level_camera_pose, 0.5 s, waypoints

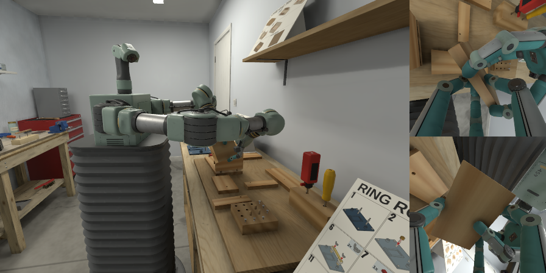R 80 225 827, -63 49 60, -36 -87 34, 99, tips 0 -71 145, 43 29 148, -41 28 147. L 68 225 839, 34 87 -35, 65 -49 -58, 10, tips 0 21 146, 9 -7 143, -2 -7 145. Base. Camera 462, 0 22 97, 100 1 0
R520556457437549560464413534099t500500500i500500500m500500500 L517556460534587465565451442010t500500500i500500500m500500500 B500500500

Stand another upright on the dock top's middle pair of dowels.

R520556457437550560464413534104t500496500i503502500m497501500 L517556460534587465565451442009t500476487i480513485m519520481
